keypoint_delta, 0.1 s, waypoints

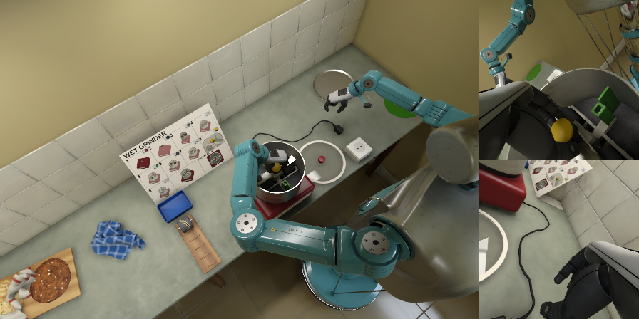R 352 1151 811, 0 100 0, -98 0 17, 20, tips 15 23 124, 15 71 126, 6 43 75. L 72 1063 488, 0 100 1, -92 0 -39, 33, tips 17 -22 124, 21 -70 125, 4 -70 125. Base. Camera 1289, -6 89 44, 100 7 0

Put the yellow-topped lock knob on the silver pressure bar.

R500500500496500501505500500t500500500i500500500m501500500 L503502499508500521488500475t502463486i499526491m501512496 B500501500
